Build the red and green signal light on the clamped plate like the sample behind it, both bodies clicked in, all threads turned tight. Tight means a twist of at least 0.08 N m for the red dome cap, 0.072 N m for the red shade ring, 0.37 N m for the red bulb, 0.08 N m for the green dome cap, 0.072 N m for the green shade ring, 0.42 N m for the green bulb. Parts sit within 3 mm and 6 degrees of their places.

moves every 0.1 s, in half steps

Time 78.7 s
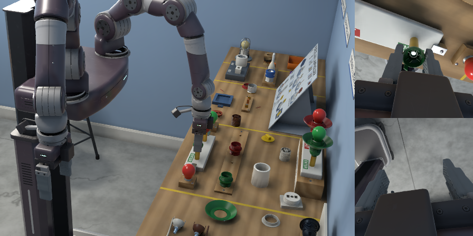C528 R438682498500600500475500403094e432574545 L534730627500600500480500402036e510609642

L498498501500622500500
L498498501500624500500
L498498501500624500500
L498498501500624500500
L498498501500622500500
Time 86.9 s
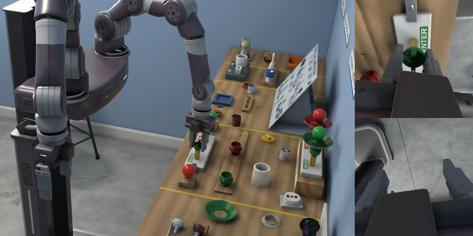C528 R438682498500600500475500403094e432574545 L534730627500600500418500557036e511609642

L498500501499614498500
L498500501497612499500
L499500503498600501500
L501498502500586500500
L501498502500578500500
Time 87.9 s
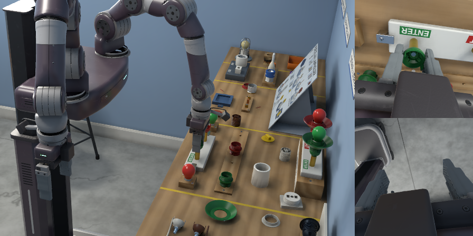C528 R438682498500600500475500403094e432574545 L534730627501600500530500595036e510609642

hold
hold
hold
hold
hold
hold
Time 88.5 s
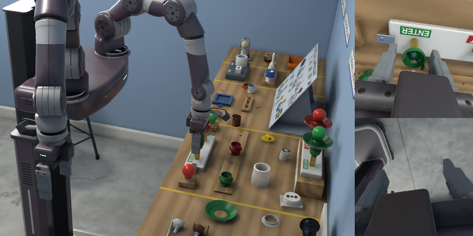C528 R438682498501600500475500403094e432574545 L534730627501600500530500595056e510609642

L499466503
L500436504498494501500
L502432510498456501500
L504448520500416500500
L509466533500392500500
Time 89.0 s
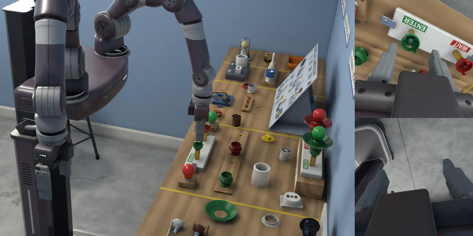C528 R438682498501600500475500403094e432574545 L534718629501600499500501600056e507599645

L513480544500386500500
L513492551501384502500
L513500551501382502500
L511506551500382500500
L511508551500382500500
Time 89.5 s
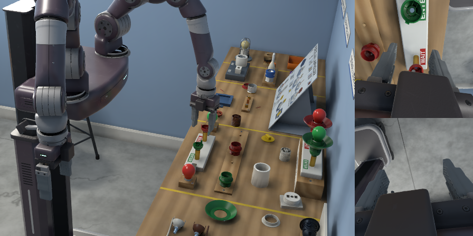C528 R438682498501600500475500403094e432574545 L538717642501600499408501539056e510596654

L511508551500384500500
L513510551502384499500
L513510551502382499500
L513510551500382500500
L511510551500382500500
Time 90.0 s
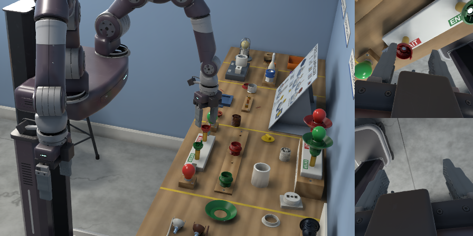C528 R438682498501600500475500403094e432574545 L542720655501600499422500438056e513598662

L510514548500390500500
L505528530500430500500
L502544512
L499542503502496499500
L498532501
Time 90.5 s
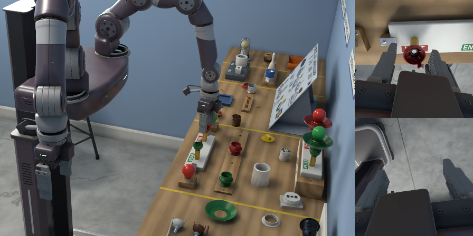C528 R438682498500600500475500403094e432574545 L543728660501600500455500411056e518606666

hold
L499504503
L499498503
hold
L498498501500500500478
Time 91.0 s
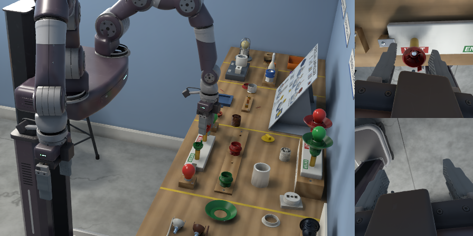C528 R438682498501600500475500403094e432574545 L543730661501600500454501411056e518607665

hold
hold
hold
L501498502500508500500
L501498502500546500497
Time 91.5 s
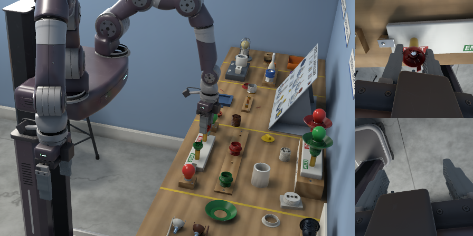C528 R438682498501600500475500403094e432574545 L543730660500600500449501414036e518607665

L501498502497588499500
L501498502497608499500
L501498502500612500500
L501498502500614500500
L501498502500612500500
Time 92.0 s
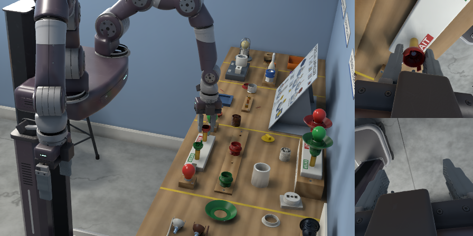C528 R438682498501600500475500403094e432574545 L543730660500600500400500494036e518608665

L501498502499612498500
L501498502499614498505
L499498503500614500500
L499498503500612500500
L499500503498598501500
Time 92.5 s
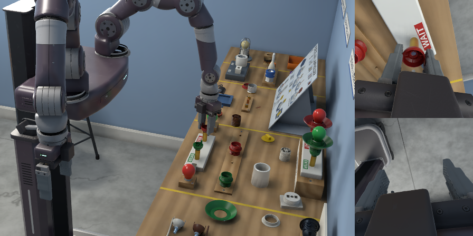C528 R438682498500600500475500403094e432574545 L543730660501600500441501581037e518607665

L499500503498586501500
L498500501500580500500
L496498501499572498500
L499498503499546498500
L499498503
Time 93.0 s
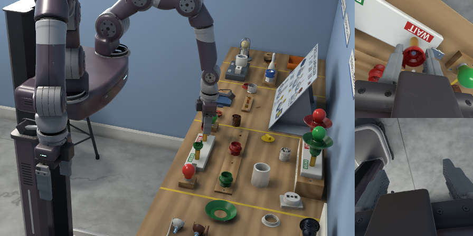C528 R438682498500600500475500403094e432574545 L543730660501600499493501600036e518608666

hold
hold
hold
L497498503500502500520
hold
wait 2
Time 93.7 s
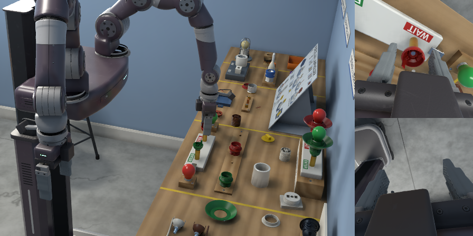C528 R438682498501600500475500403094e432574545 L543730661501600500494500600056e518607666

hold
L500500500
hold
hold
hold
L499466503
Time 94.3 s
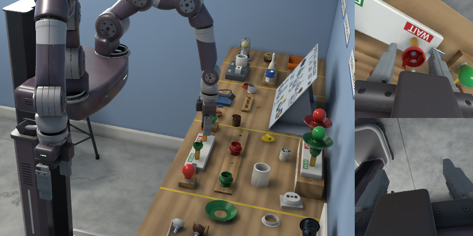C528 R438682498500600500475500403094e432574545 L543730660501600500494500600056e518608666

L503436501500492500500
L520432490500458500500
L544446474500422500500
L565476462501402502500
L576504458499398503500
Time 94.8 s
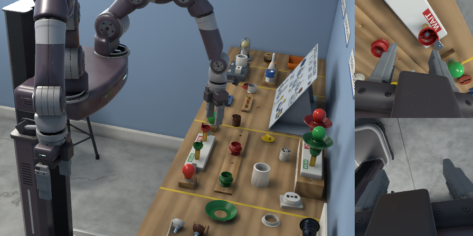C528 R438682498501600500475500403094e432574545 L551717656501600500449501586056e516600664

L578524457500398500500
L574534458499398498500
L565550462499398498500
L550558470499404498500
L528540485499438498500
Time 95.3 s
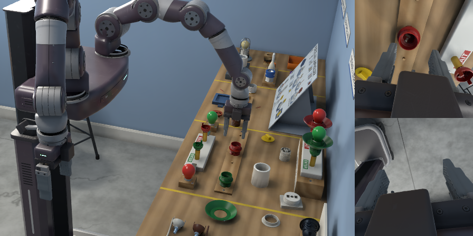C528 R438682498501600500475500403094e432574545 L568726646500600500402500520056e524619658

L509514496499476498500
L501500502
L499498503499500498500
hold
L498502501
